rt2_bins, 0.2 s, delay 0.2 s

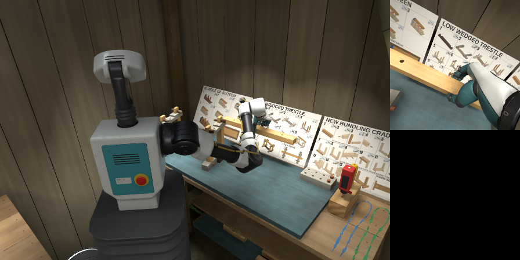R 533 -555 209, 18 18 -97, 72 -69 0, 34, tips 15 22 124, 24 71 125, 6 71 125, -10 42 56, -22 42 51. Base. Camera -856 -235 960, 88 1 -47, -2 -100 -7

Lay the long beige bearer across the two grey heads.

0 146 147 163 128 128 131 205 128 128 128 128 128 128 128 128 128 128 128 128 128 128 128 128 128 128
